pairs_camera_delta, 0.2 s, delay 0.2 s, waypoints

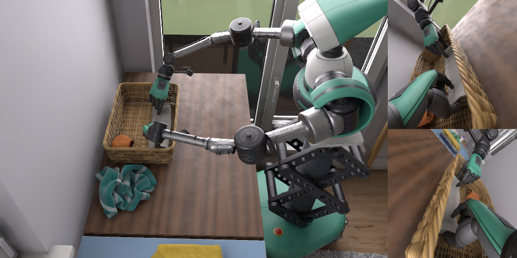R -148 -90 1612, -19 70 69, -19 66 -72, 24, tips 15 20 124, 15 75 125, 7 44 71, -10 41 62, -22 40 56. L -155 60 1468, -16 65 74, 13 76 -64, 24, tips 15 -20 125, 16 -75 125, 6 -44 71, -10 -40 63, -21 -39 56. Base. Camera 1141, 0 -69 -72

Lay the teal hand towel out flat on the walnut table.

R: position x=+1 y=-5 z=+4 rotation rx=-0.3 ry=+0.0 rz=-0.6 grip=+2 thumb thumb_x=+0 thumb_y=-2 thumb_z=+0 index index_x=+0 index_y=+1 index_z=+0 middle middle_x=+0 middle_y=+0 middle_z=+3 ring ring_x=+0 ring_y=+0 ring_z=+3 little little_x=+0 little_y=+0 little_z=+3 | L: position x=+1 y=+4 z=-4 rotation rx=-0.2 ry=+0.5 rz=+0.1 grip=+4 thumb thumb_x=+0 thumb_y=+2 thumb_z=+0 index index_x=-1 index_y=-1 index_z=+0 middle middle_x=+0 middle_y=+0 middle_z=+3 ring ring_x=+0 ring_y=+0 ring_z=+2 little little_x=+0 little_y=+0 little_z=+3 | base forward=+1 left=+0 turn_left=+0.0
